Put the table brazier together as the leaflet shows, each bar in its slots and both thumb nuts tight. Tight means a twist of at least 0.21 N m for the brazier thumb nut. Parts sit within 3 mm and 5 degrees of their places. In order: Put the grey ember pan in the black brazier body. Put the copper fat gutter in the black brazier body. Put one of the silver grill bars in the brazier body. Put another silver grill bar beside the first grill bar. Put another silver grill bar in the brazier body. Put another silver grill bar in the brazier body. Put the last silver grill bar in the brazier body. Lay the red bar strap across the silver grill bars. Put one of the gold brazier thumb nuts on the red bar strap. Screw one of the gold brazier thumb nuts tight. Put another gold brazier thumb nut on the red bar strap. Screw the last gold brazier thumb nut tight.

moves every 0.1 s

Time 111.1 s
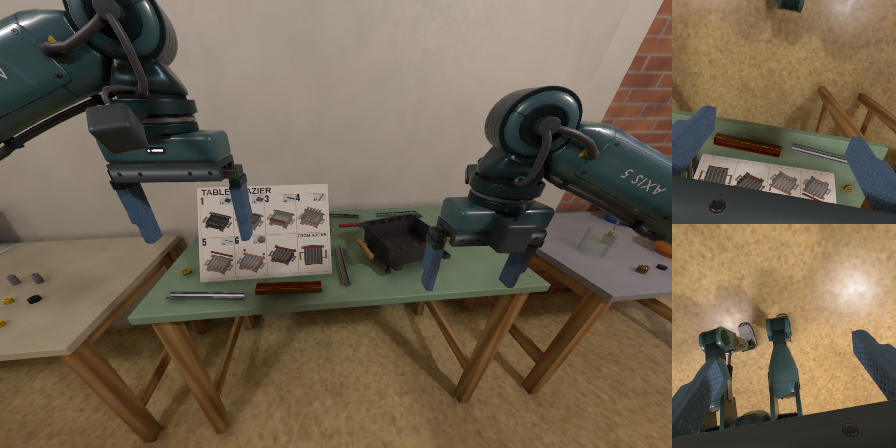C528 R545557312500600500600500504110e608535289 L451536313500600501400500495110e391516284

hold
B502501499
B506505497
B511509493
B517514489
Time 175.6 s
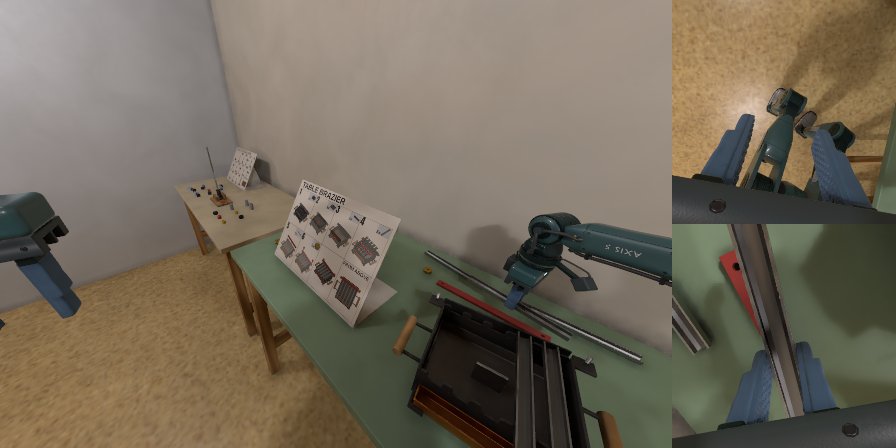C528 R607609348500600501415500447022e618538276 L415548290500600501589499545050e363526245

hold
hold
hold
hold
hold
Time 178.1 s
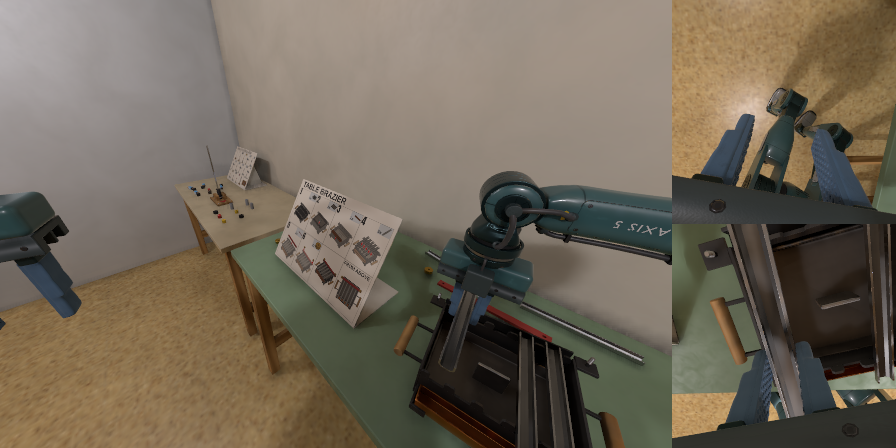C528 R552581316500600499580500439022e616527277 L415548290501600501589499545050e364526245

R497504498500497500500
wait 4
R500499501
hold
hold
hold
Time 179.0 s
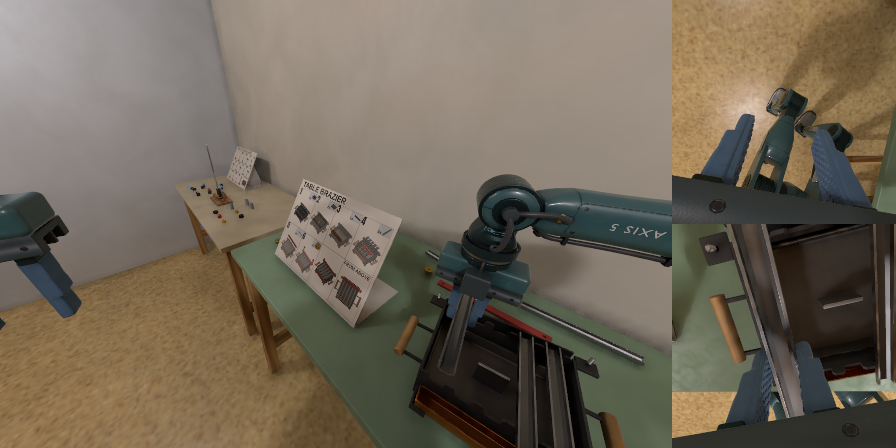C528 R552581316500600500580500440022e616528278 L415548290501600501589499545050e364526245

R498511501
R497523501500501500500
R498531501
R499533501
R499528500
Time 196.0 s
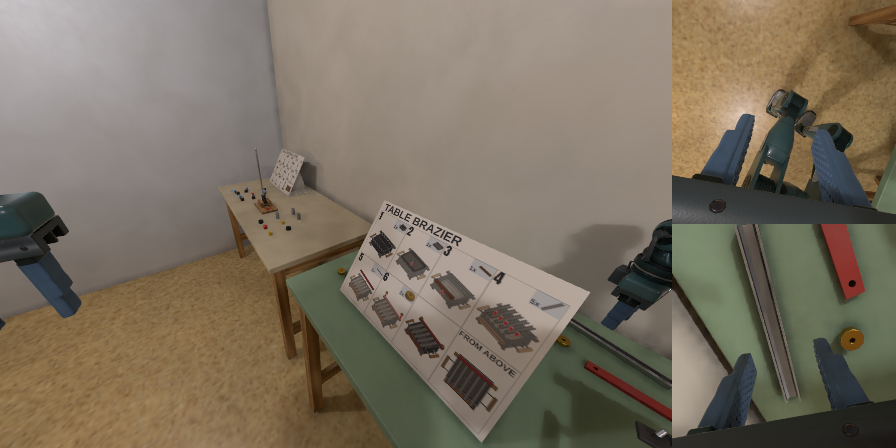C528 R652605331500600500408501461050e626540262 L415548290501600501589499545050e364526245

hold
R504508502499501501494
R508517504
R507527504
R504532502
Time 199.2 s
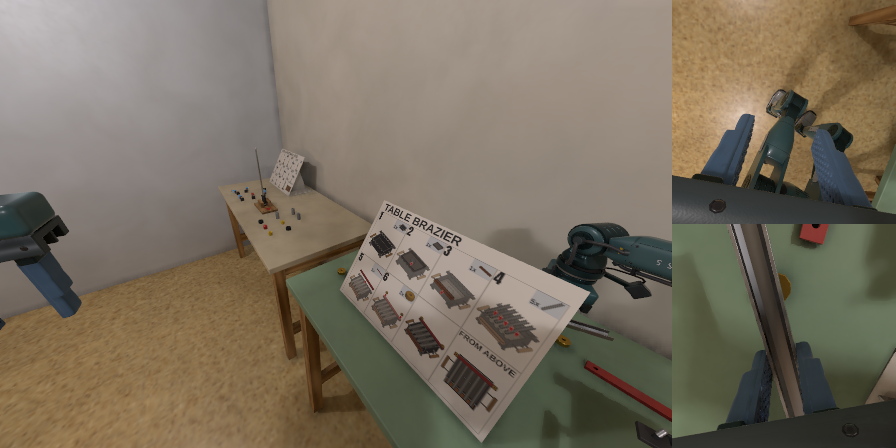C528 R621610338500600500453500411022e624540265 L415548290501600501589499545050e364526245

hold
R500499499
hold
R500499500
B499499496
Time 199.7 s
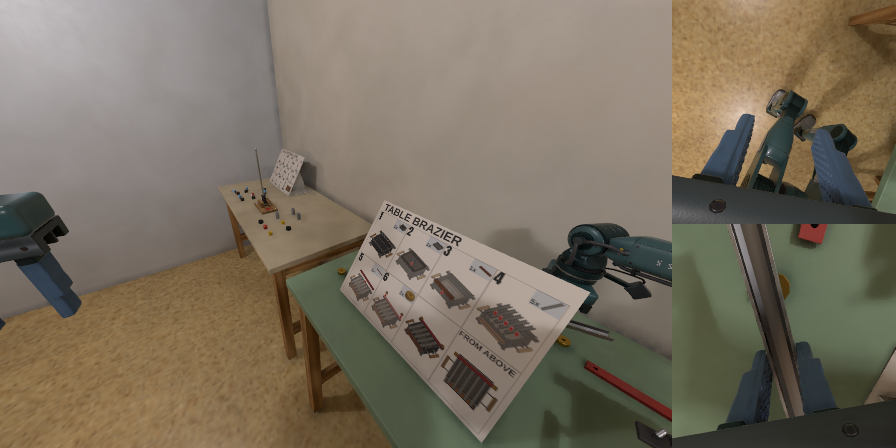C528 R621610338500600500453500412022e624540265 L415548290501600501589499545050e364526245

B498499485
B497498468
B496497453
B495496441
B494495434
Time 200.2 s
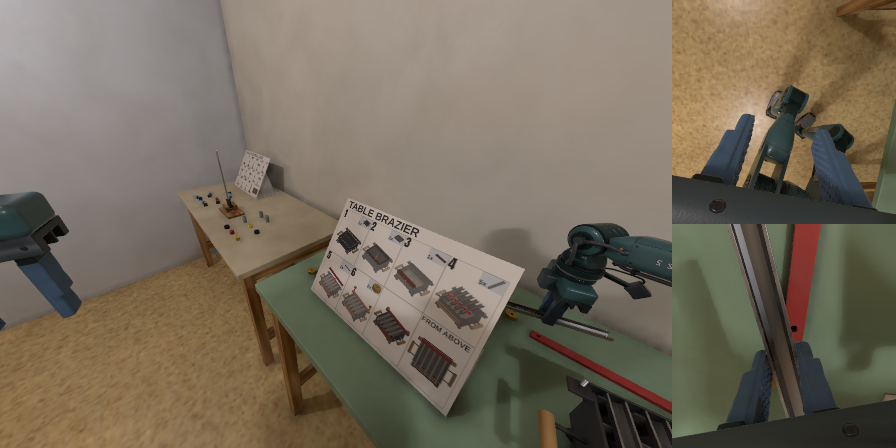C528 R621610338500600500453500412022e623540269 L415548290501600501589499545050e363526242

B494495431
B494495433
B495496439
B496497450
B497498464
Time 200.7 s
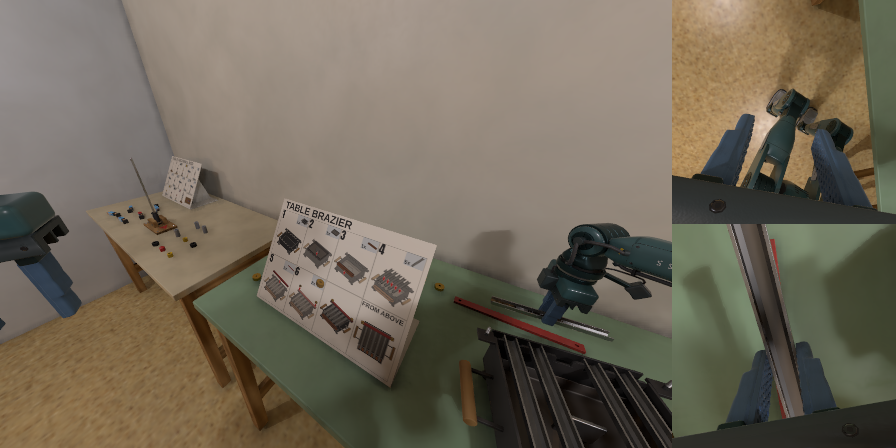C528 R621610338500600500453500412022e623540267 L415548290501600501589499545050e364526243

B498499481
B500499491
B503497485
B505493469
B507490453
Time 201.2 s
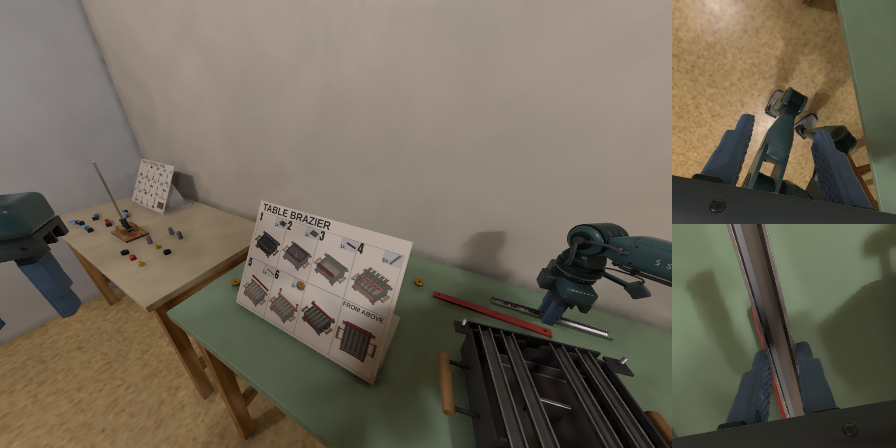C528 R621610338500600500453500412022e623540267 L415548290501600501589499545050e363526242

B508488441
B509486434
B510486432
B510486434
B508488441
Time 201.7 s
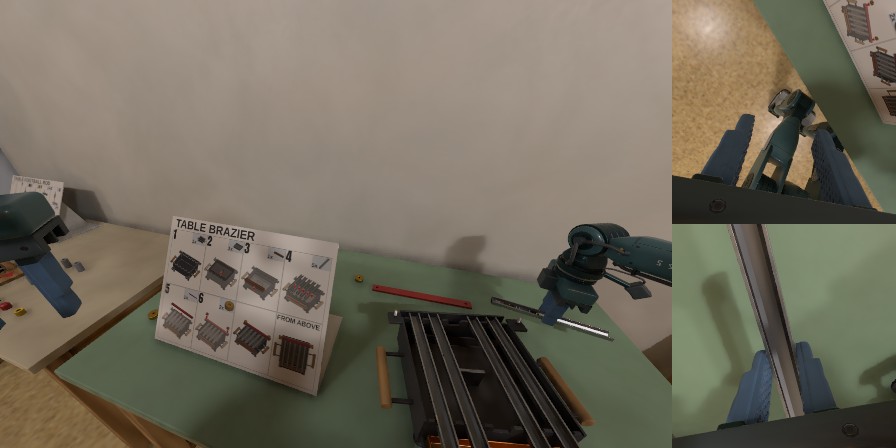C528 R621610338500600500453500412022e622540267 L415548290501600501589499545050e363526241

B506490453
B504494467
B502497484
hold
hold
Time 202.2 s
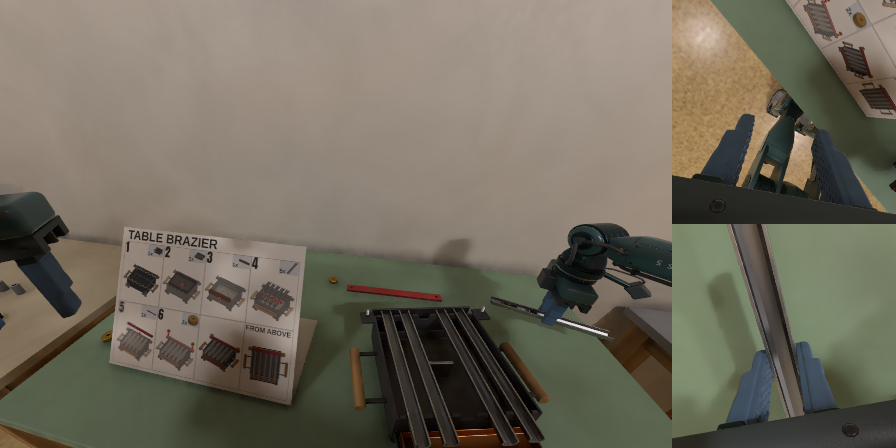C528 R621610338500600500453500412022e624540265 L415548290501600501589499545050e364526245

hold
hold
R500487500500495500500
R498472499500489500500
R493459497500481500500
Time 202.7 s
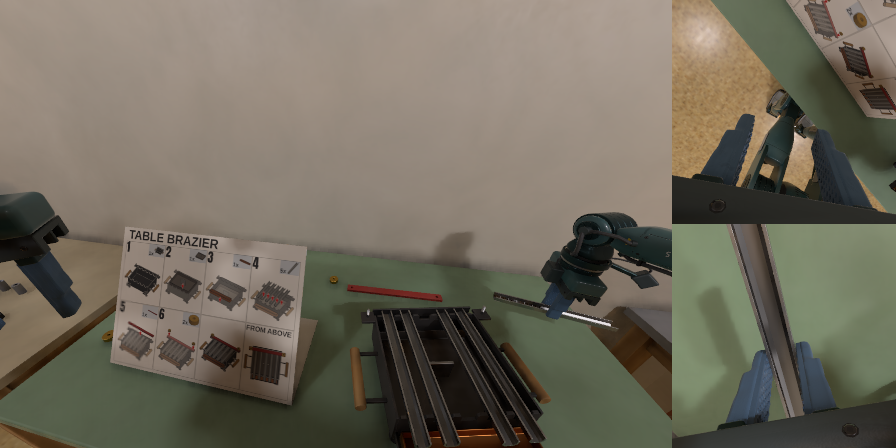C528 R621602338500600500463500407022e624539264 L415548290501600501589499545050e364526245

R487453494500475500500
R477456490500470500500
R469465485500468499500
R462477483500468499500
R459487482499468500500
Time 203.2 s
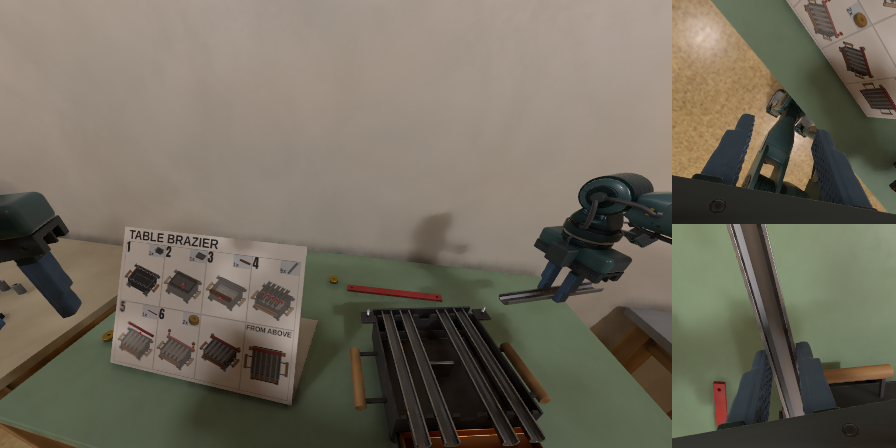C528 R605584332501600500520500402022e626536260 L415548290501600501589499545050e364526245

R458492482499467501500
R458494482499467501500
R458494481500468500500e498494503
R458495481500468500500
R458494482500468500500
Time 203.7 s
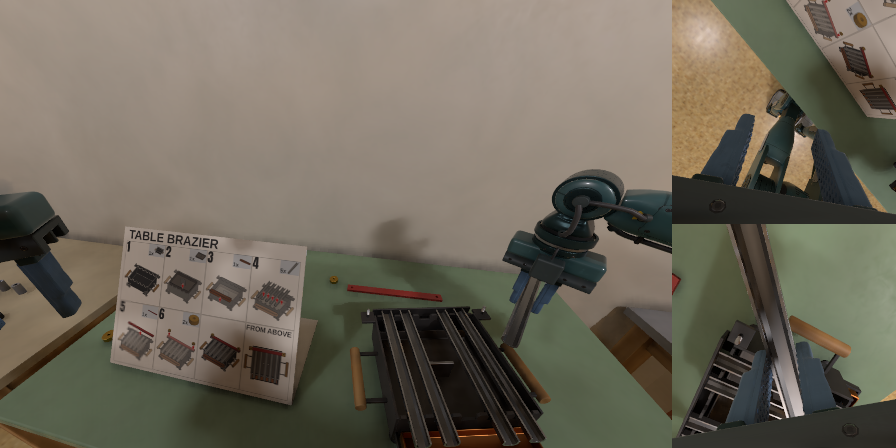C528 R582581322501600501573500431022e626534261 L415548290501600501589499545050e364526245

R457494482499468500500
R455494481499468500500
R453494480499468501500
R452495479499469500500e487488523
R453497479500472500500e484488525
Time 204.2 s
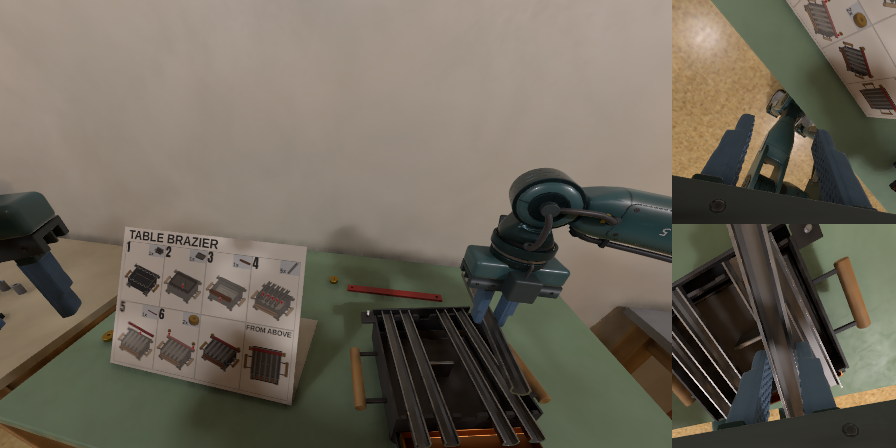C528 R557578311501600500599499484022e621530271 L415548290501600501589499545050e364526245

R462504484500479501500e486493521
R475511490499486501500e490497515
R488509495499493501500
hold
hold
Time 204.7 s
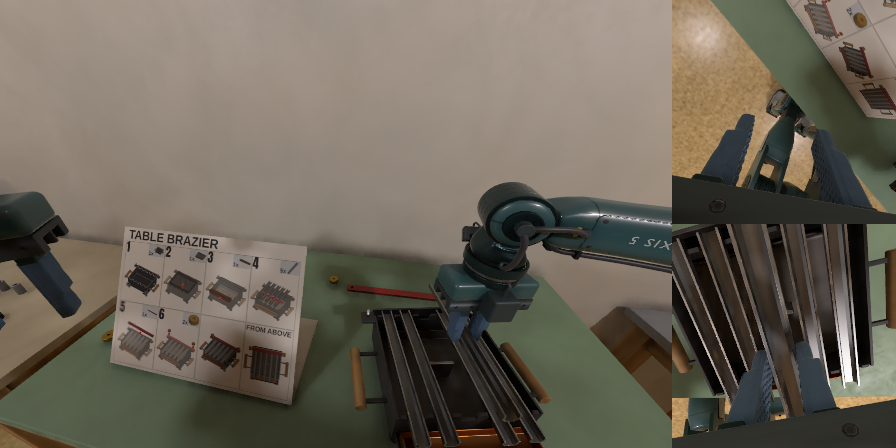C528 R548581307500600499600500502022e616528278 L415548290501600501589499545050e364526245

hold
R497511501
R494523502
R494531502500500499500
R496533501
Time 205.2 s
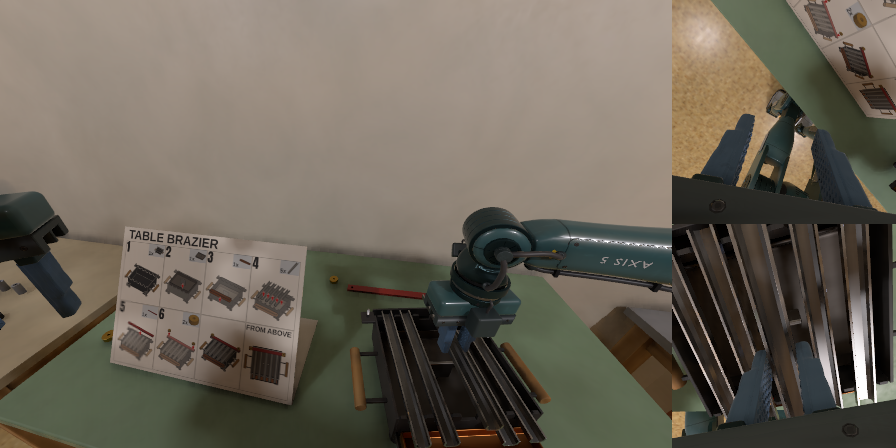C528 R546591308501600499600499502022e615531280 L415548290501600501589499545050e364526245

R497527500
R499520500
R500515500
R501512500
R500506500
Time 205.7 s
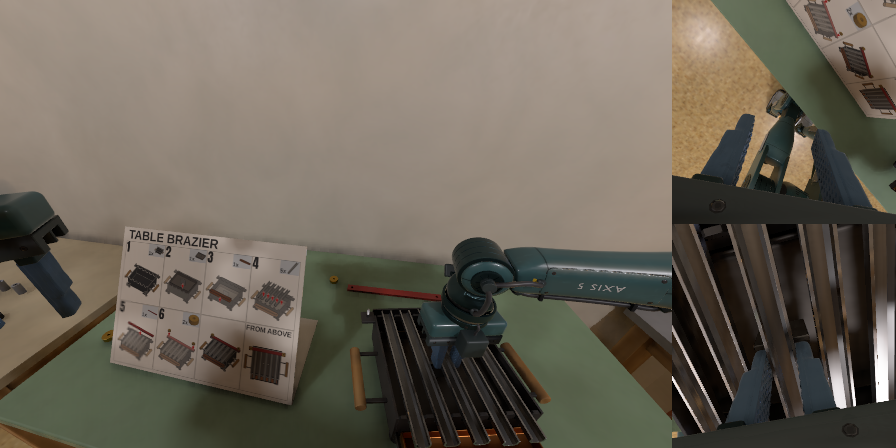C528 R546601308501600499600499502022e614536282 L415548290501600501589499545050e364526245

hold
hold
R500500500
R500500500500500500514
R500500500500500500505
hold
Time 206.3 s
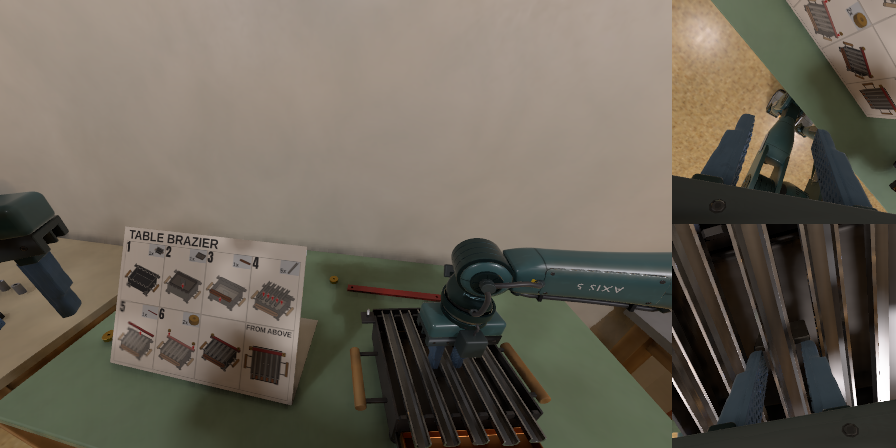C528 R546601308501600499600499502032e614536282 L415548290501600501589499545050e364526245

hold
R500499500
R500493500
R500485501501501500523
R500474503501507500500e501486497
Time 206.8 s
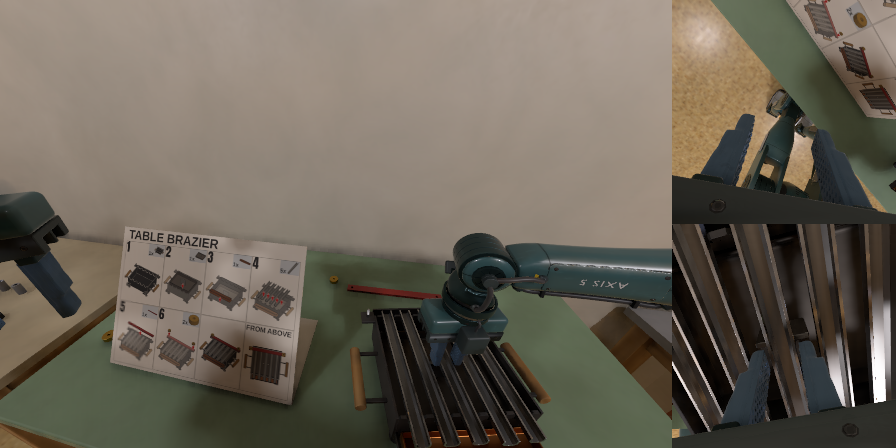C528 R546598308501600500600499501027e614535282 L415548290501600501589499545050e364526245

R500467507500514500500
R498471522500522500500
R496482536500527500500
R495494542500529501500
R495502541500530501500
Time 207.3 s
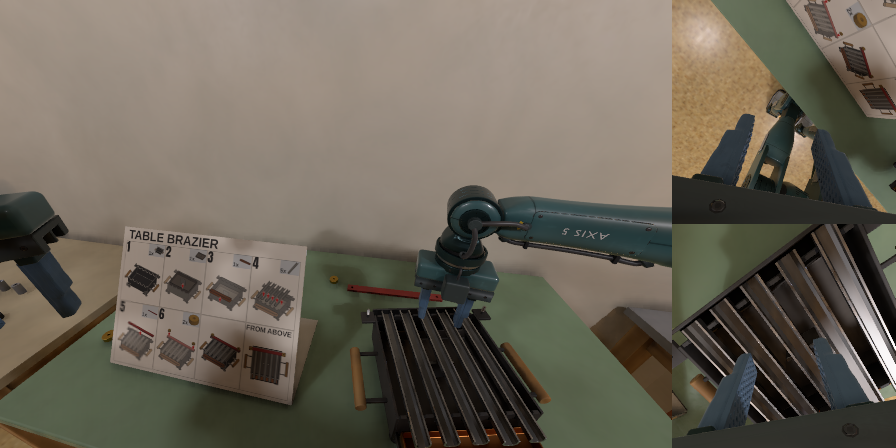C528 R544586322501600500592499461050e610529286 L415548290501600501589499545050e364526245

R496506539500531500500
R496507538500531500500e483498516
R496507538501530500500e483499515
R497507538501530500500e481499515
R497507538501530500500e480501515
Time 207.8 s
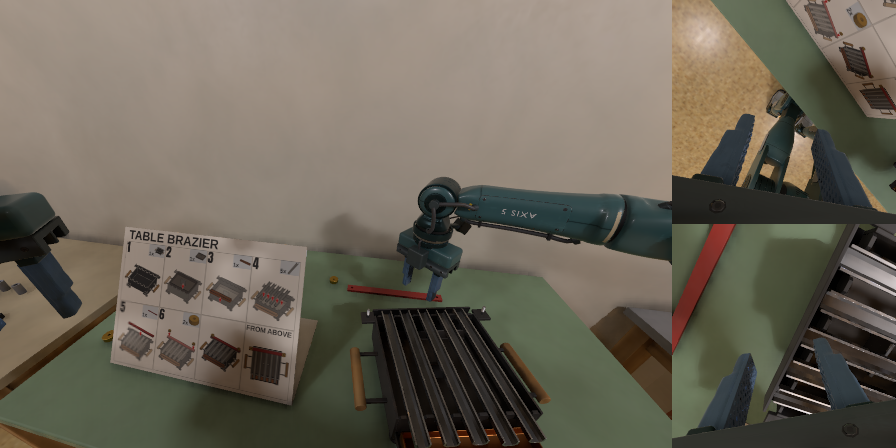C528 R543590343500600499556499417050e599529295 L415548290501600501589499545050e364526245

R496507539501530500500
R495508540500530501500
R495509541500530501500
R496510540501527500500
R496512536501523499500
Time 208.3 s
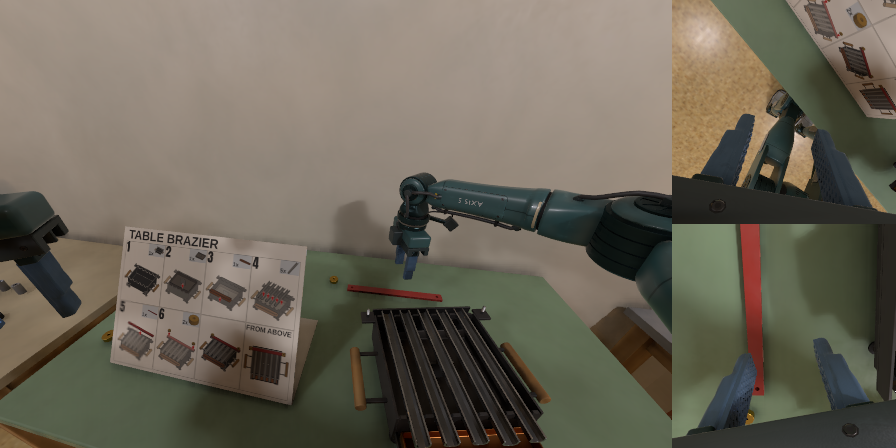C528 R541594364500600499504499400050e585532305 L415548290501600501589499545050e364526245

R497516528501518500500
R498518518501513500500
R500512508500507500500
R500504503
hold
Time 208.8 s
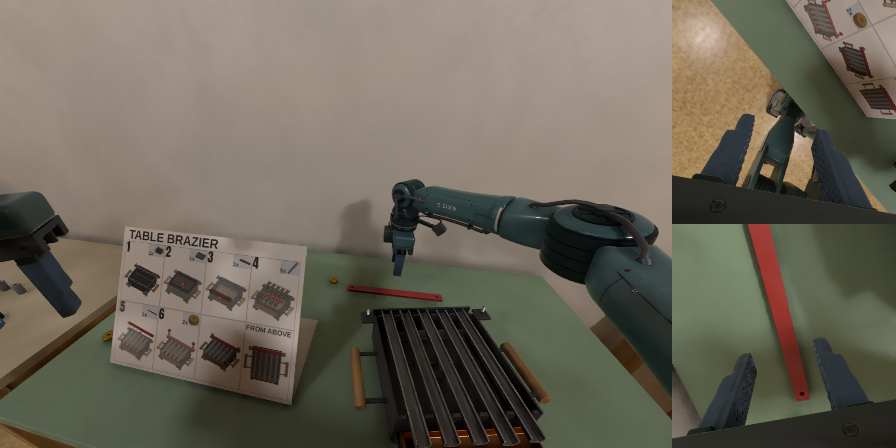C528 R540600373500600499483499401050e576536308 L415548290501600501589499545050e364526245

hold
R502511500501499500494
R503523500
R503535500
R502540501
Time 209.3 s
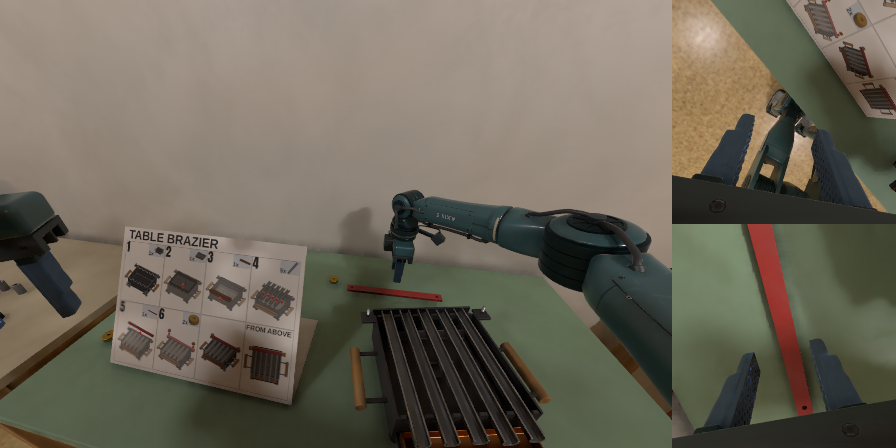C528 R541608373500600500484500401044e577541309 L415548290501600501589499545050e364526245

R501537500
R501530500
R500521500
R500515500
R500508500
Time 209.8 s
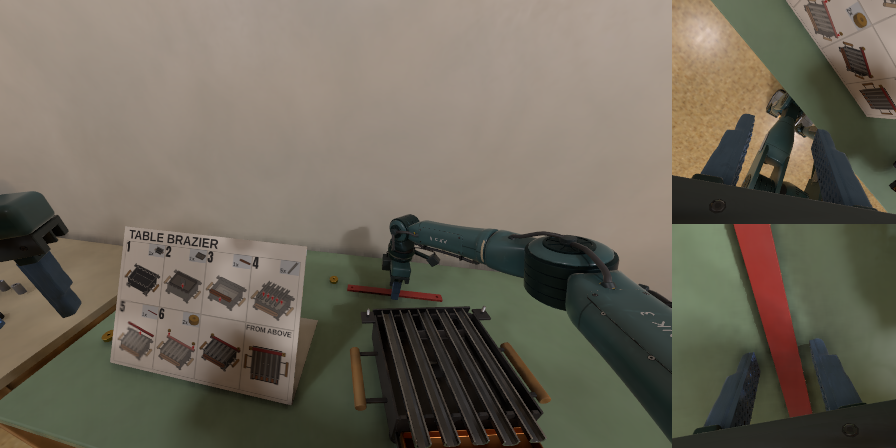C528 R542623373500600500484500401044e575548309 L415548290501600501589499545050e364526245

hold
hold
hold
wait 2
R499499501
hold
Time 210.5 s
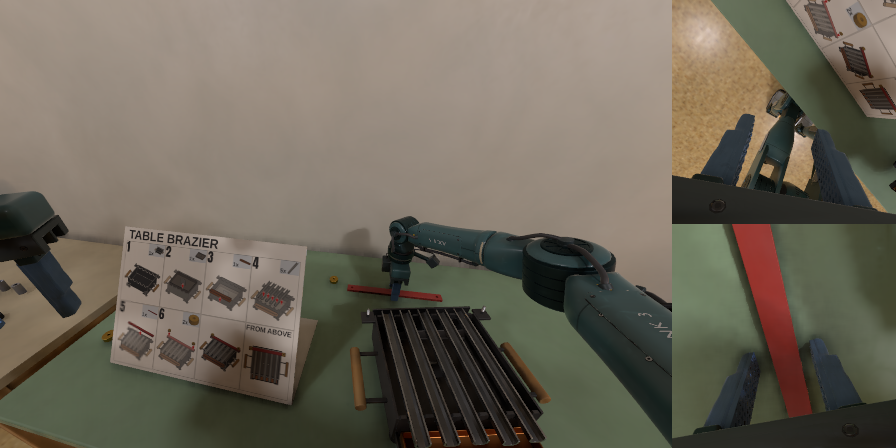C528 R541624373500600501484501401044e574549309 L415548290501600501589499545050e364526245

hold
hold
R500500500500500500460
R500500500500500500460
R500500500500500500460
R500500500500500500468
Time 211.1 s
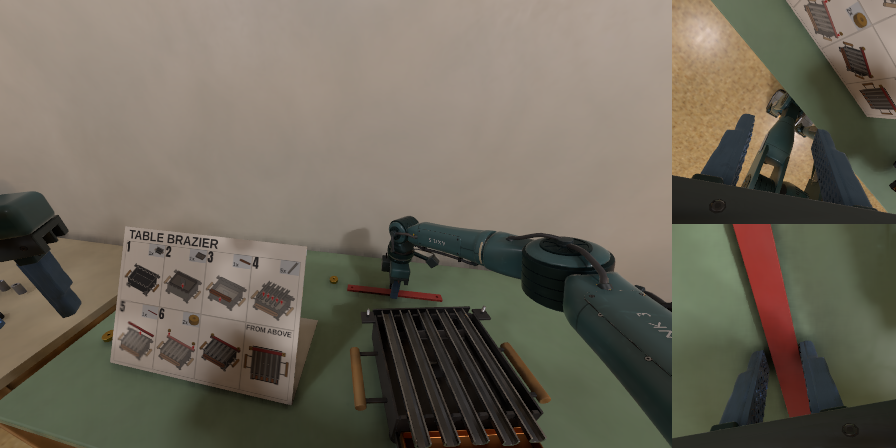C528 R541624373500600500484500401024e574549309 L415548290501600501589499545050e364526245

hold
hold
R501496500
R501489500
R500476498
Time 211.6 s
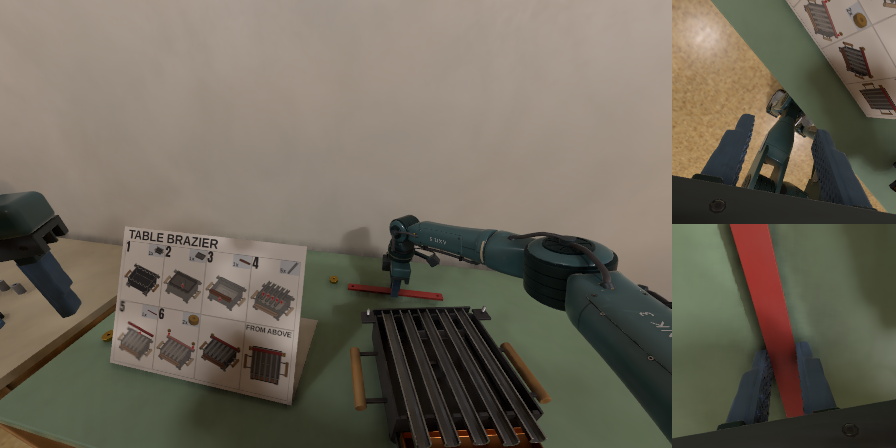C528 R542622373500600500484500401022e575548309 L415548290501600501589499545050e364526245

R500464494
R502456486
R503455475500499499500e527469488
R504458466499496499500
R505462460499493500500
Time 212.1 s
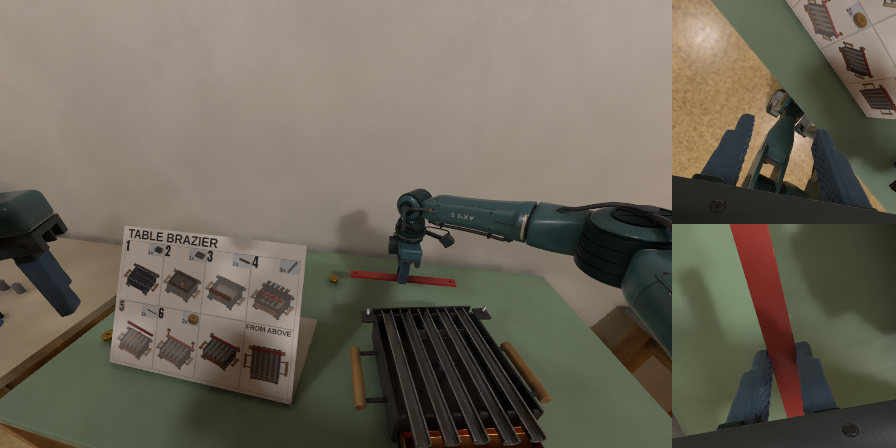C528 R542601363501600501487501401022e587534304 L415548290501600501589499545050e364526245

R505463459499491500500
R505464458499490500500
R505464458499491500500
R505465458500495500500
R504473463
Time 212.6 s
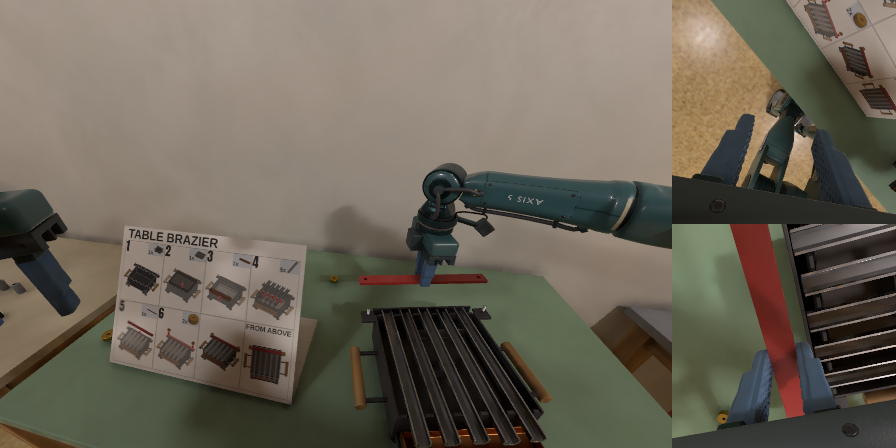C528 R545582341500600501501501400022e602525292 L415548290501600501589499545050e364526245

R503486471
R502496481e508496492
hold
R500499498
hold
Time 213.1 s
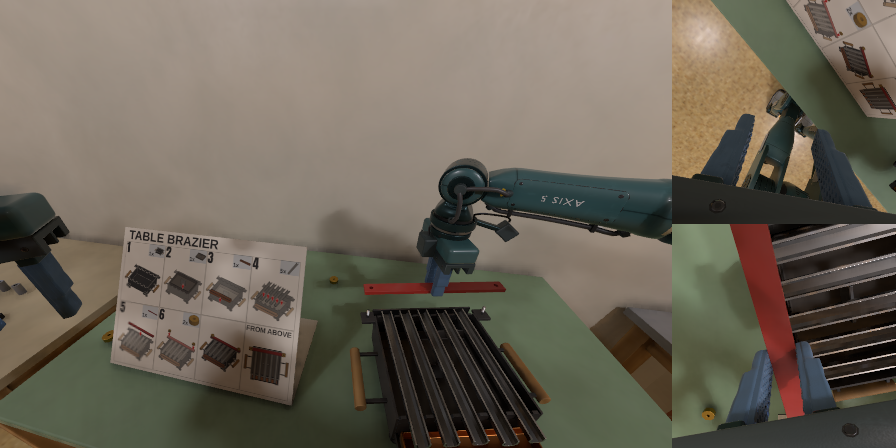C528 R546579332500600500501500400022e606524288 L415548290501600501589499545050e364526245

hold
R499508500499499500500
R499517500
R499522500
R499521500
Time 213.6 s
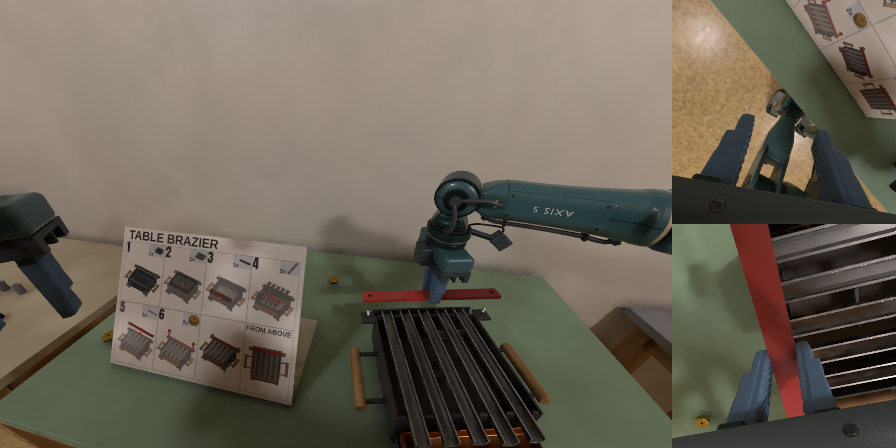C528 R545586332500600499502499400022e606527289 L415548290501600501589499545050e364526245

R499517500
R500511500
hold
R500500500
hold
hold
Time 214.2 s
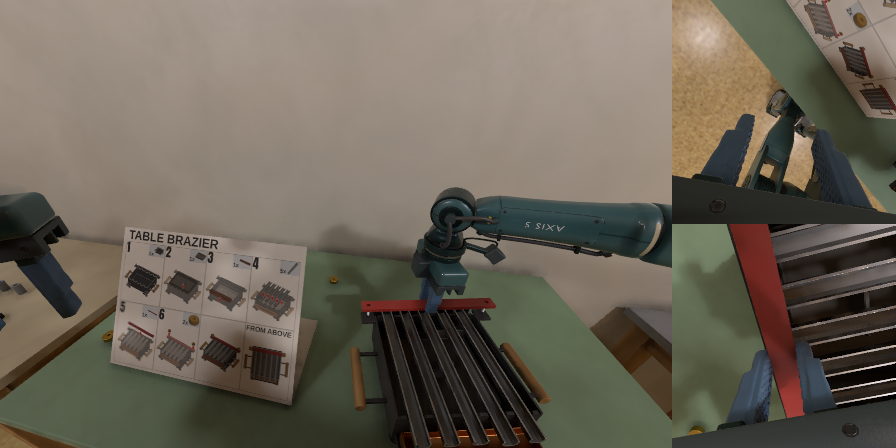C528 R545591332500600499502499400022e606529290 L415548290501600501589499545050e364526245

hold
R500499499500499501500
R500501499
R500502500500500500500
R500503500
R500504500
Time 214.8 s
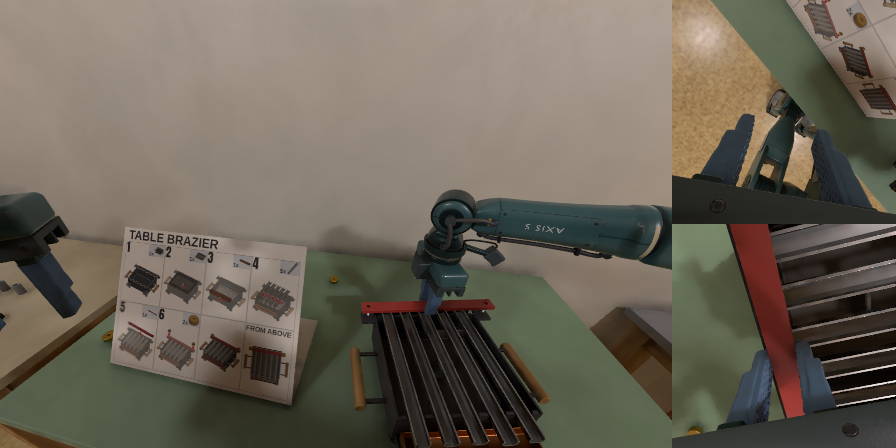C528 R545592332500600499503499400022e606530290 L415548290501600501589499545050e364526245

R500505500
R500505500
R500504500
R499504499
R500504499
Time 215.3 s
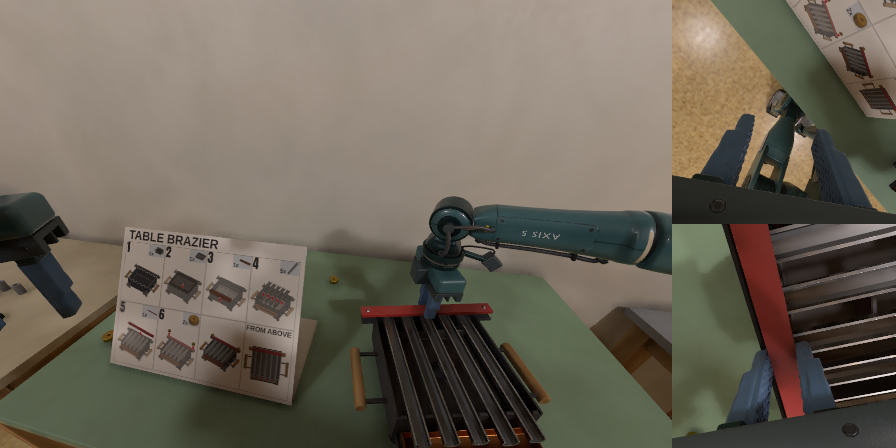C528 R545595332500600499503499400022e606531290 L415548290501600501589499545050e364526245

R500505500
R500505500
R500499500
hold
hold
